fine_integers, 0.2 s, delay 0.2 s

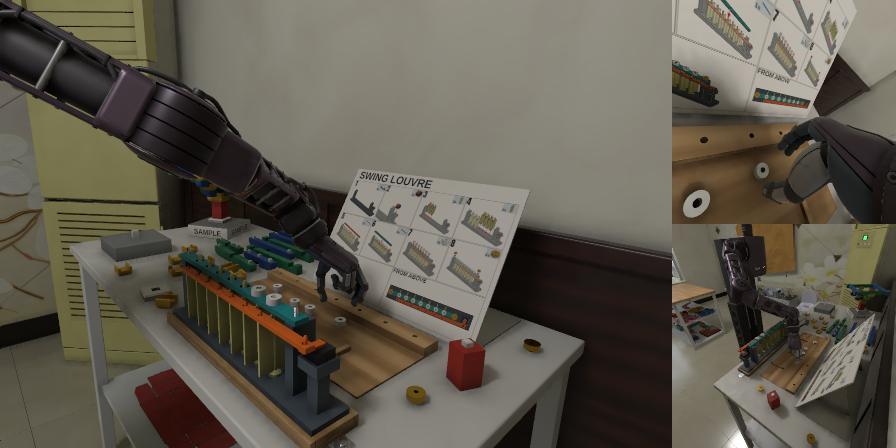R 580 -295 845, -1 0 -100, 65 -76 -1, 43, tips 13 12 105, 20 67 106, 6 67 106, -9 34 55, -18 33 50. Base. Camera 107 -790 1143, 66 71 -23, 74 -68 2
57990,-29550,84480,-29431,-10818,100,4281,1256,1157,10461,1992,6664,10558,563,6731,10553,-852,3405,5513,-1812,3286,4975,0,0,0

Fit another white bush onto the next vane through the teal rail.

58324,-29636,83538,-29532,-10771,21,4261,1265,1126,10465,1994,6646,10557,565,6714,10550,-854,3386,5488,-1760,3308,4932,11,-3,0
